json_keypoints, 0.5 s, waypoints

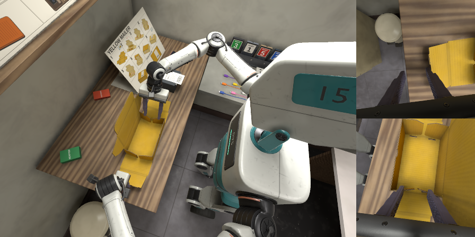R 499 -122 83, 0 28 -96, 100 3 0, 63. L 488 263 39, 0 0 -100, 4 -100 0, 55. Base. Camera 318 277 874, 5 -47 -88, -96 -28 9
{"right": {"points": [499.6, -155.9, 198.0, 457.5, -123.6, 82.6, 540.6, -121.1, 82.9]}, "left": {"points": [487.3, 263.0, 158.7, 489.0, 225.5, 38.7, 486.2, 300.7, 38.8]}, "base": [0.0, 0.0, 0.000]}

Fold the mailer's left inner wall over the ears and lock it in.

{"right": {"points": [498.4, -155.5, 192.0, 456.0, -123.5, 76.7, 538.9, -120.9, 76.7]}, "left": {"points": [483.3, 260.2, 172.4, 489.9, 178.7, 76.6, 487.1, 249.1, 47.0]}, "base": [0.0, -0.1, 0.000]}
